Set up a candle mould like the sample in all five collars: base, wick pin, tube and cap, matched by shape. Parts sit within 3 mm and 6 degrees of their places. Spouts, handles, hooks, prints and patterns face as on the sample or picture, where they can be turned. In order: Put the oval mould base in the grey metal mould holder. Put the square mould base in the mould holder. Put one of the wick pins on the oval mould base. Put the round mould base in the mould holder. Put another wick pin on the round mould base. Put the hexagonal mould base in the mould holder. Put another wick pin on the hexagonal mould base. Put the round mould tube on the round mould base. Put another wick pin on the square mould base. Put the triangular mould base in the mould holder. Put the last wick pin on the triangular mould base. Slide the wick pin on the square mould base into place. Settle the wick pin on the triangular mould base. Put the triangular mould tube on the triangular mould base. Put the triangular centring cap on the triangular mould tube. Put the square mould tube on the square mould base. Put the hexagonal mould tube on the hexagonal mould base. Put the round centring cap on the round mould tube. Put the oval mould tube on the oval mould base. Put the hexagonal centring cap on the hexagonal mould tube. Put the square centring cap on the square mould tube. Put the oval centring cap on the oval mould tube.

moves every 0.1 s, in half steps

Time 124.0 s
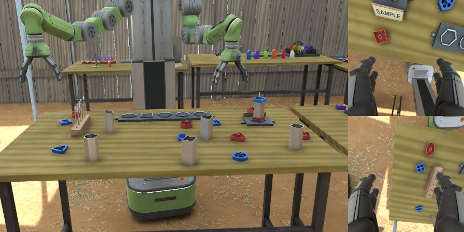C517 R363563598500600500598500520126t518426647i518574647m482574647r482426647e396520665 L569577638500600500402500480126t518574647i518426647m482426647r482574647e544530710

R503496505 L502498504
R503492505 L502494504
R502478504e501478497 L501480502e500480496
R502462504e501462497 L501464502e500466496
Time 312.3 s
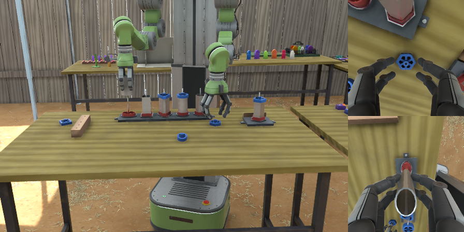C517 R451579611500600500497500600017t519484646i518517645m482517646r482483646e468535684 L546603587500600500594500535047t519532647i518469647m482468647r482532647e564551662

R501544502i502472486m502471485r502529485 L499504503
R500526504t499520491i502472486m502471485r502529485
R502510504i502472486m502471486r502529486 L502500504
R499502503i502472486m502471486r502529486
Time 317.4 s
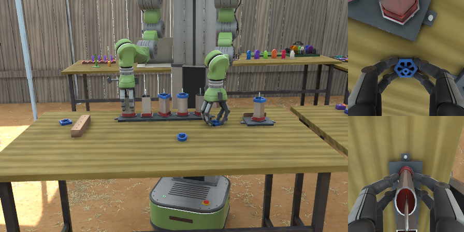C517 R451599611499600500497500600030t519477646i518523646m482523646r482478645e469546686 L545610587500600500594500534032t519523647i518475647m482475647r482525647e564553662

R500454500t499485501i500515501m500515501r500483501 L499492503t500491497i500514496m500514496r500487496
R493434499500498500500r500489501 L501480502t500482493i500525490m500526490r500476490
R476420497500494500500 L501460502t500476490i500533485m500534485r500467485
R456420494500490500500 L501440502m500532486
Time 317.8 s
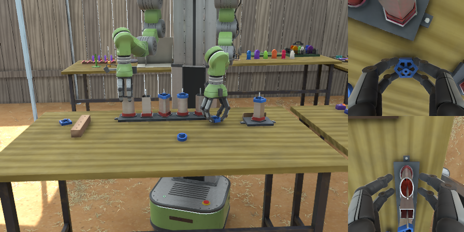C517 R448586611499600499494501600055t518464647i518536647m482536647r482465646e468541685 L545605588500600500594500534027t519521646i518478646m482478646r482523646e564552662

R430438488500486500500 L497422504t499478491m500531486
R412462484502482499500 L497414506502502499500r500469487
R399492482502480499500 L490424515502506499500
R395516482500478500500 L485436522502508499500
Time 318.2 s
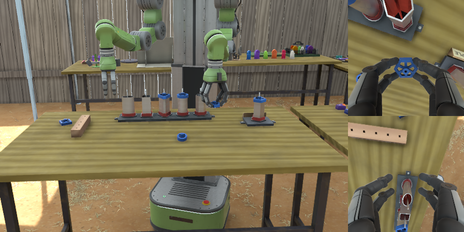C517 R430580607500600501481500598056t518464647i518536647m482536647r482465646e461534677 L544589589500600500595500532027t519521646i518478646m482478646r482522646e564545662

R393532483498478501500 L479448529502510499500
R393538483498476501500 L475450534500512500500
R393542483499476503500 L465452544500516500500
R394542480497478504500 L458452552500520500500
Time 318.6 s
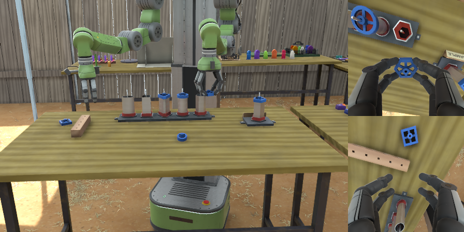C517 R407588603501600501465499594056t518464647i518536647m482536647r482465646e450532669 L538579597500600499597500522027t519521646i518478646m482478646r482522646e564540666

R396546479496478502500 L460460556503520501500
R399548482496480502500 L467468557503520501500
R414548485497482504500e464492481 L479476557503518501500e511490528
R432546487497484504500e451478468 L487480555500518500500e513498527
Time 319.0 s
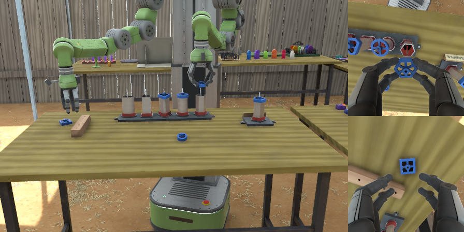C517 R388598600500600500453500588056t518464647i518536647m482536647r482465646e437529661 L532573608500600499600500509027t519521646i518478646m482478646r482522646e566536672

R454540491 L496488543500514500500
R471528493498494501500 L500496530503508501500
R492520498 L504502516503504501500
R499508498
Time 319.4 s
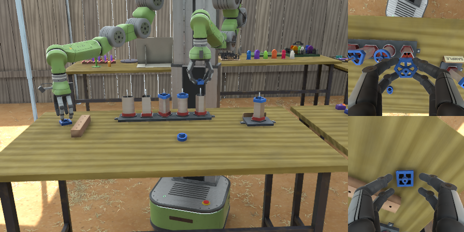C517 R382604599501600500449500586056t518464647i518536647m482536647r482465646e431526657 L531572613500600500600500503027t519521646i518478646m482478646r482522646e568535676

R502502499
hold
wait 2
L502500504
hold
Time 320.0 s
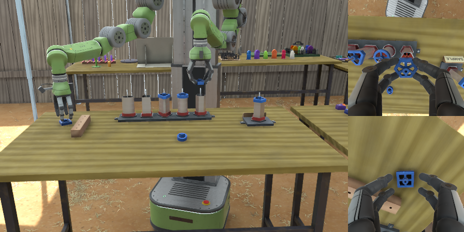C517 R382604598500600500449500586056t518464647i518536647m482536647r482465646e431527657 L531572613500600500600500503027t519521646i518478646m482478646r482522646e568535676

hold
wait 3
R504502503 L503510501500502500500
R505506502 L504520500500506500500
R504510500 L504524500
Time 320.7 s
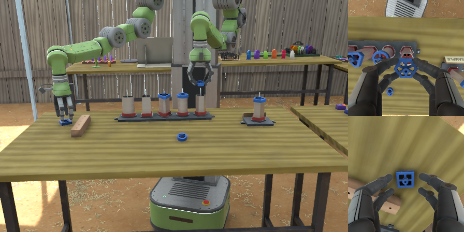C517 R383605599500600500449500586056t518464647i518536647m482536647r482465646e431527657 L531574613500600500600500501027t519521646i518478646m482478646r482522646e568537676

R503510501 L504522503498504501500
R503512501 L504522503
R504512503 L503520501
R503510501 L504520503
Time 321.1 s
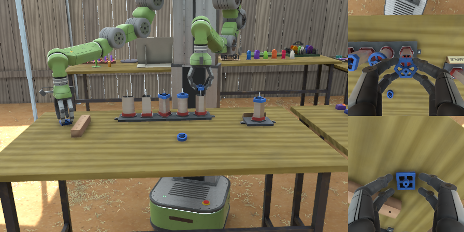C517 R383607598500600500449500586056t518464647i518536647m482536647r482465646e431528656 L532578613500600500600500499027t519521646i518478646m482478646r482522646e568541677

R501510502 L502522504
R501510502 L502522504
R501506502 L504520503
R503504501 L504518503500500500500e502500504
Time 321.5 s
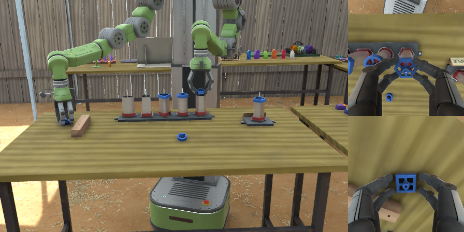C517 R382610598500600500449500586056t518464647i518536647m482536647r482465646e431528656 L532583614500600500600500499027t519521646i518478646m482478646r482522646e569544678

R504502503 L504516503
L502512504
L501512502i501531486m501531486r501470487
L501512502
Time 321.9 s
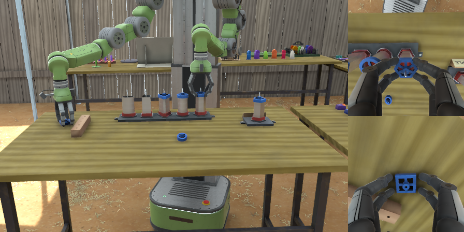C517 R383610598500600500449500586056t518464647i518536647m482536647r482465646e431528656 L532586614500600500600500499027t519521646i518478646m482478646r482522646e569544679

L503510501
L503504501
L501500502
Li501531486m501531486r501470487
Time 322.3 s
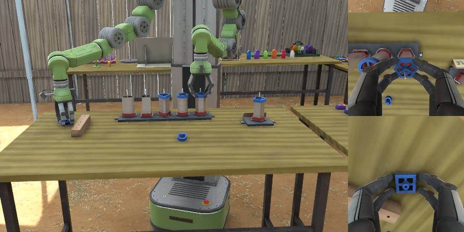C517 R383610598500600500449500586056t518464647i518536647m482536647r482465646e431528656 L532587614500600500600500499027t519521646i518478646m482478646r482523646e569544679

Li501531486m501531486r501470487
Li501531486m501531486r501470487
Li501531486m501531486r501470487
Li501531486m501531486r501470487
Li501531486m501531486r501470487
Li501531486m501531486r501470487
Li501531486m501531486r501470487
Rt500503500i500497500m500497500r500503500 Lt499483493i501524490m501524490r501477491
R501500502t500505500i500495500m500495500r500505500 L503500501t500494498i500509498m500509498r500492498
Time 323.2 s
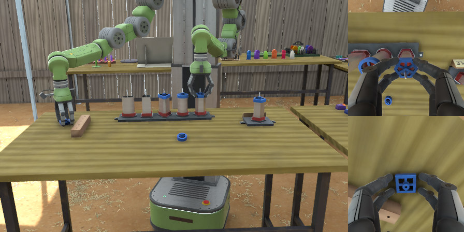C517 R383610598500600500449500586055t518464647i518536647m482536647r482465646e431528656 L532587614500600500600500499027t519521646i518478646m482478646r482523646e569544679

Rt500505500i500495500m500495500 L503498501t500501500i500499500m500499500r500501500
Rt500506500i500495500m500495500r500505500 Lt500501500i500499500m500499500r500501500
Rt500506500i500495500m500495500r500505500 Lt500501500i500499500m500499500r500501500
Rt500506500i500495500m500495500r500505500 Lt500502500i500499500m500499500r500501500
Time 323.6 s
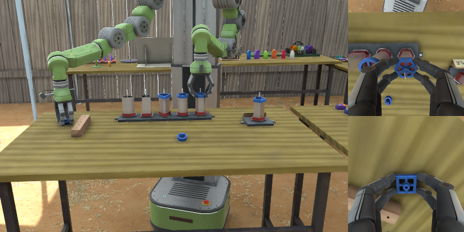C517 R382611598500600500449500586043t518472647i518531647m482530647r482471647e431527656 L532587614500600500600500499032t519524646i518475646m482475646r482525646e569544679

Rt500501500i500499500m500495500r500505500 Lt500506500i500495500m500495500r500505500
Rt500506498i500492498m500492498r500507498 L501496502t499508500i500493500m500493500r500507500
R504498503t500515495i500478494m500479494r500519494 L502488499t499506500
R504488503t500523491i500467487m500468487r500530488 L499476494i500497500m500497500r500503500
